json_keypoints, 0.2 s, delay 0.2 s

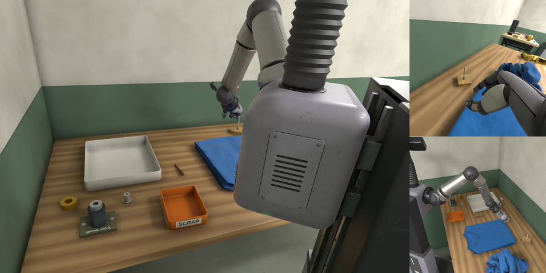R 291 -608 140, 44 -41 -80, -68 -73 0, 12, tips 12 22 105, 13 56 105, 5 37 62, -8 33 56. Base. Camera 67 414 526, 27 -86 -43, -94 -33 7
{"arm": {"points": [238.3, -559.4, 236.7, 301.5, -596.6, 140.4, 279.9, -619.6, 140.3], "thumb": [12.5, 22.3, 104.5], "index": [12.9, 56.3, 105.3], "middle": [5.3, 36.7, 62.1], "ring": [-8.1, 33.5, 55.6]}, "base": [0.0, 0.0, 0.000]}

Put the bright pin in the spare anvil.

{"arm": {"points": [196.1, -656.7, 192.3, 267.8, -700.3, 105.1, 246.4, -723.9, 105.1], "thumb": [12.3, 22.5, 104.8], "index": [12.8, 56.4, 105.3], "ring": [-8.1, 33.3, 55.4]}, "base": [0.1, 0.0, 0.000]}
